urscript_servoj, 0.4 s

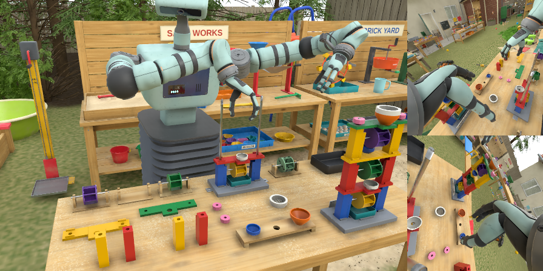R joints 96 32 -58 108 94 -104 81, 472 63 306, 9 -11 -99, 75 66 -1, 49, tips 13 9 104, 17 70 105, 3 70 105. L joints 68 98 -42 93 163 -85 17, 476 333 381, -27 -42 -87, -84 54 0, 81, tips 13 10 103, 18 -89 104, 3 -90 105. Torso joints 198. Base. Camera 1275 -373 594, -87 34 -37, 36 93 1
servoj([1.6833, 0.5637, -1.0111, 1.8785, 1.6404, -1.8225, 1.4213]) # right
rq_move(101) # right
set_thumb([0.013, 0.009, 0.104]) # right
set_index([0.017, 0.070, 0.105]) # right
set_middle([0.003, 0.070, 0.105]) # right
servoj([1.1862, 1.7059, -0.7339, 1.6162, 2.8384, -1.4887, 0.2897]) # left
rq_move(0) # left
set_thumb([0.013, 0.010, 0.103]) # left
set_index([0.018, -0.089, 0.104]) # left
set_middle([0.003, -0.090, 0.105]) # left
set_torso([0.198])
set_base([0.000, 0.000, 0.0000])

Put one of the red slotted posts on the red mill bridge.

servoj([1.4448, 0.6505, -0.9020, 1.7707, 1.4901, -1.5830, 0.7175]) # right
rq_move(98) # right
set_thumb([0.013, 0.008, 0.104]) # right
set_middle([0.003, 0.071, 0.105]) # right
servoj([1.1850, 1.7070, -0.7339, 1.6164, 2.8396, -1.4888, 0.2883]) # left
set_base([0.000, 0.000, -0.0001])
